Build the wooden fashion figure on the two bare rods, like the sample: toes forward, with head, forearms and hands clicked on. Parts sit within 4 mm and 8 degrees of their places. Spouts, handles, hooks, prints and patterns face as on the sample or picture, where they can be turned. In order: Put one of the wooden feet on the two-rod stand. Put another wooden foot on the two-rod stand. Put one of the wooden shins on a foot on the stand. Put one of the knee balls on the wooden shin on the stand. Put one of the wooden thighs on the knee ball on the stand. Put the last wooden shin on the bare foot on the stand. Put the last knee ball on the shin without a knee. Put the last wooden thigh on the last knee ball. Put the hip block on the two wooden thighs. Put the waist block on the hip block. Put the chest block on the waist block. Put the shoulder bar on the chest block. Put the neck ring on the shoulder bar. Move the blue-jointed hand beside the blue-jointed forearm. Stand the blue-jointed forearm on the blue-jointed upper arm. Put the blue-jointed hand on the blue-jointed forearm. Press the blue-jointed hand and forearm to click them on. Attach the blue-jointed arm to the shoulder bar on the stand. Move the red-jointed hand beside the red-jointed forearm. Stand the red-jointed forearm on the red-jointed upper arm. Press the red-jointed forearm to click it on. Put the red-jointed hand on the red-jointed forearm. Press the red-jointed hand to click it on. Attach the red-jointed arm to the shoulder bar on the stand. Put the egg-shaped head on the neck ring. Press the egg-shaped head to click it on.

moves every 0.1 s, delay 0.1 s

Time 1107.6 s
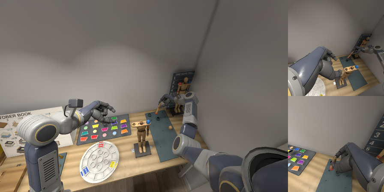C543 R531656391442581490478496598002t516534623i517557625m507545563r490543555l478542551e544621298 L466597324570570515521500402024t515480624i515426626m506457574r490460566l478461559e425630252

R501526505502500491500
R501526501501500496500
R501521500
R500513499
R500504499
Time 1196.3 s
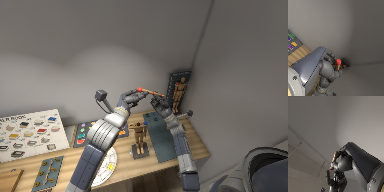C543 R514590349450415484469500595002t516536624i516559626m507545563r490543556l478542551e545636253 L498580342581498559554462425024t515480624i515426626m506457574r490460566l478461559e439632255

hold
hold
hold
R500499499 Lt500496500i500506500
hold
L500499498t500496500i500506500
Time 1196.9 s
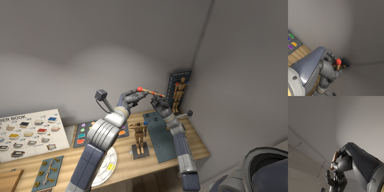C543 R514590349450415484469500595002t515535624i516558625m507545563r490543556l478542551e545636253 L498580342581498559554462425021t515478624i515429626m506457574r490460566l478461559e439632255

Lt500496500i500506500
Li500506500
Lt500497500i500506500
Lt500496500i500506500
Lt500496500i500506500
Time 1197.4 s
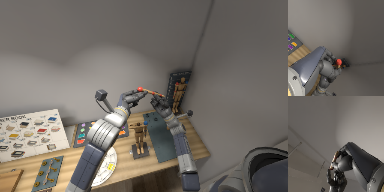C543 R514590349450415484469500595002t515535624i516559625m507545563r490543556l478542551e545636253 L498579342581498559554462425011t515473624i516437626m506457574r490460566l478461559e440632255

Lt500496500i501507499
Lt500496500i501507499
Lt500496500i501506500
Lt500496500
Lt500496500i500499500
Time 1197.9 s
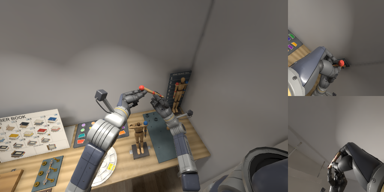C543 R514590349450415484469500595002t515535624i516558625m507545563r490543556l478542551e545636253 L498579342581498559554462425001t515467624i516445626m506457574r490460566l478461559e440632255

Lt500496500i500498499
Lt500496500i500498499
Lt500496500
Lt499496500i499496500
Lt499495500i499496500
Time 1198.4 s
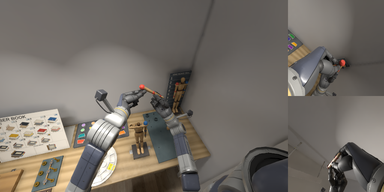C543 R514590349450415484469500595002t515535624i516558625m507545563r490543556l478542551e545636253 L498579342581498559554462425000t515462624i517448626m506457574r490460566l478461559e440632255

Lt500497500i500499500
Lt501500500i500498500
Lt501508500i499488501
Lt500516500i498482500
Lt500518499i498480500
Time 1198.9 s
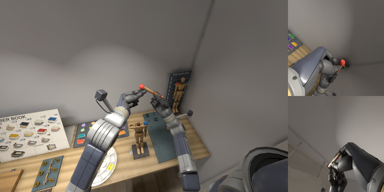C543 R514590349450415484469500595002t515535624i516558625m507545563r490543556l478542551e545636253 L498579342581498559554462425000t515464625i516445627m506457574r490460566l478461559e440632255

Li499482498
Li500492499
Lt500502500
hold
hold
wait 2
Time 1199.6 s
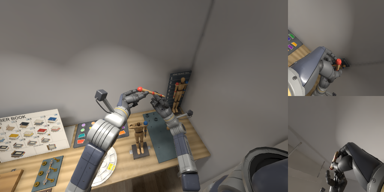C543 R514590349450415484469500595002t515535624i516558625m507545563r490543556l478542551e545636253 L498579342581498559554462425024t515480624i515426626m506457574r490460566l478461559e440632255

hold
L500499500
L500499501
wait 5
Lt500494500i500506500
hold
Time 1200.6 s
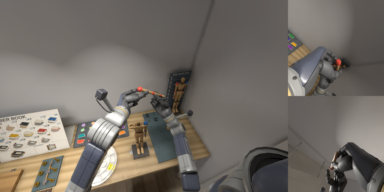C543 R514590349450415484469500595002t515535624i516558625m507545563r490543556l478542551e545636253 L498579342581498559554462425023t515480624i515426626m506457574r490460566l478461559e439632256

Li500506500
Lt500496500i500506500
Lt500496500i500506500
Lt500496500i500506500
Lt500496500i500507500
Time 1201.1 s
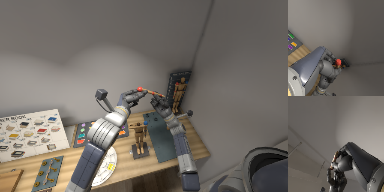C543 R514590349450415484469500595002t515535624i516558625m507545563r490543556l478542551e545636253 L498579342581498559554462425011t515472624i516436626m506457574r490460566l478461559e439632256

Lt500496500i500507500
Lt500496500i501507500
Lt500496500i501507499
Lt500498499i501505498
Lt500494498i501508497m500500499r500500499l501500499
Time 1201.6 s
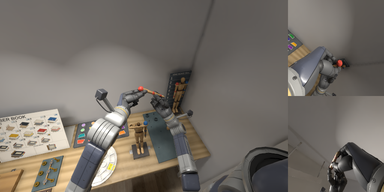C543 R514590349450415484469500595002t515535624i516558625m507545563r490543556l478542551e545636253 L498579342581498559554462425004t515468625i516443626m506457574r490460566l478461559e439632256

Lt501489496i502511496m500500497r500500497l501500497
Lt501487496i502512496
Lm500500497r500500497
Lm500500497r500500497l501499498
Lm501500497l501499498
Lm501500497r500500497l500499498
hold
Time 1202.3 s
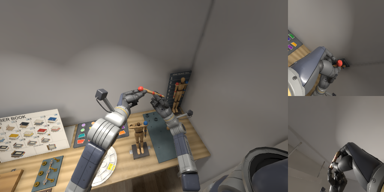C543 R514590349450415484469500595002t515535624i516558625m507545563r490543556l478542551e545636253 L498579342581498559554462425003t515467624i516444626m506456569r491460561l480460555e439632256

Lm500500497r499500497l500500498
hold
L499499498m500500497r500499498l500499498e496499501
hold
Lm500499498r500499498l500499499
hold
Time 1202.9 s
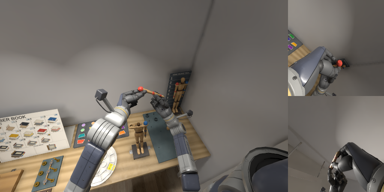C543 R514590349450415484469500595002t515535624i516558625m507545563r490543556l478542551e545636253 L498579342581498559554462425003t515467624i516444626m507456564r490459557l479459552e439631256

hold
Lt501494499i501506498
Lt501500500i500501500m500501501r500500501
Lt500501500i500498500
Lt500503500i500497500
Lt500504500i500496500
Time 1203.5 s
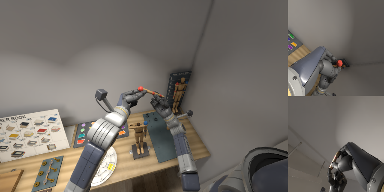C543 R514590349450415484469500595002t515535624i516558625m507545563r490543556l478542551e545636253 L498579342581498559554462425005t515469624i516442626m507456565r490459557l478459552e439631256

Lt500508500i499489499m500500502r500500502l500501501
Lt500507500i499489499m500499504r500500504l500501503
Lt500504500m500500504r500501503l500501503
Lm499500506l501502504
Lm499501505r500500502l501501505
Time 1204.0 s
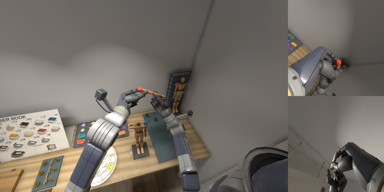C543 R514590349450415484469500595002t515535624i516558625m507545563r490543556l478542551e545636253 L498579342581498559554462425019t515477624i515430625m507456569r490460561l478460554e439631256

Lm500500504r500500502
Li500501500m500500502r500500502
Lr500500502
Lm500500501r500500502l500500501
Lr500500502
Lr500500502
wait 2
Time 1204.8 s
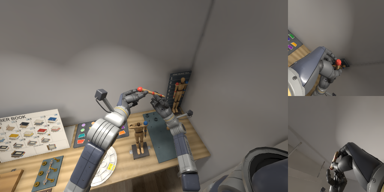C543 R514590349450415484469500595002t515535624i516558625m507545563r490543556l478542551e545636253 L498579342581498559554462425019t515477624i515430625m506457574r490460566l479461560e439632256

L500499500
hold
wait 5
Lt500495500i500504500
hold
Lt500495500
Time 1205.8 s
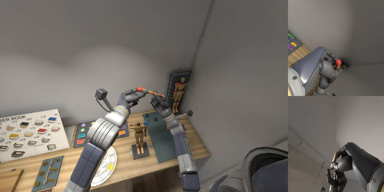C543 R514590349450415484469500595002t515535624i516558625m507545563r490543556l478542551e545636253 L498579343581498559554462425016t515475624i515431625m506457574r490460566l479461560e439631256

Lt500496500i500504500
Lt500496500i500504500
Lt500496500i500504500
Lt500496500i500504500
Lt500496500i500504500
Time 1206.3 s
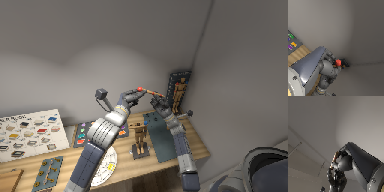C543 R514590349450415484469500595002t515535624i516558625m507545563r490543556l478542551e545636253 L498579343581498559554462425007t515468624i516437625m506457574r490460566l479461560e439631256

Lt500496500i500504500
Lt500499500i500501500
Lt500496499i501504499
Lt500492497i501508497m500500497r500500497l500500498
Lt501489496i502511496l501500497
Lm500500497
Lt501489497i502510497m500500497r500500497l501499497
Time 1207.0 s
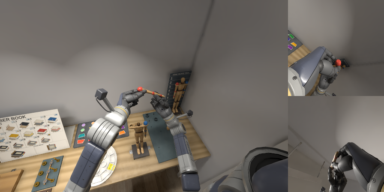C543 R514590349450415484469500595002t515535624i516558625m507545563r490543556l478542551e545636253 L498579343581498559554462425002t515465624i516440625m506456572r490460564l479461558e439631256

Lm500500497
Lm500500497r500500497l500500498
Li501511497m500500497r500500497l500500498
hold
Rt501507498i501494498 Lm500500497r499499497l500499498
Rt499500500i500499500
Rt500498500i500501500 Lm500500497l500499498
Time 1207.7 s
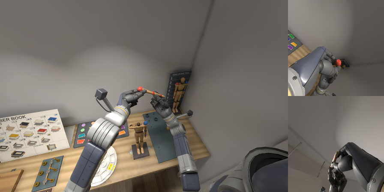C543 R514590349450415484469500595002t515535624i516559625m507545563r490543556l478542551e545636253 L498579343581498559554462425002t515465624i516440625m507456566r490460558l479460553e439631256

Rt500497500i500502500
Rt501497500i500504500 Lm500499498r500499499l500499499
Rt500492500i499508500m500500502r500499502l500499501
Rt500487500i499513500m500497504r500497503l501498505
Rm500500505r500499505l500499503 Lr500498499
